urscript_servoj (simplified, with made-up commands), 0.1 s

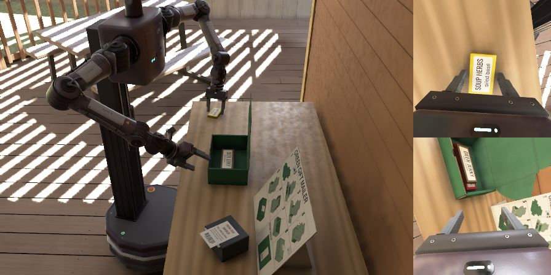R joints 84 100 -126 118 -6 7 -3, 431 -324 959, 64 46 -62, 70 -2 71, 85. L joints 75 75 -122 111 -41 -7 23, 306 301 819, -3 -22 -97, -100 9 1, 70. Torso joints 820. Base. Camera 870 -1531 1950, -26 78 -56, 95 31 -2
right: servoj([1.4739, 1.7453, -2.1915, 2.0629, -0.1015, 0.1167, -0.0564])
right: rq_move(59)
left: servoj([1.3141, 1.3132, -2.1371, 1.9359, -0.7192, -0.1170, 0.3977])
left: rq_move(93)
set_torso([0.820])
set_base([0.000, 0.000, 0.0000])

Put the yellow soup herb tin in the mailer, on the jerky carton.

left: servoj([1.3134, 1.3120, -2.1371, 1.9336, -0.7192, -0.1158, 0.3974])
left: rq_move(100)
set_base([0.000, 0.000, 0.0001])
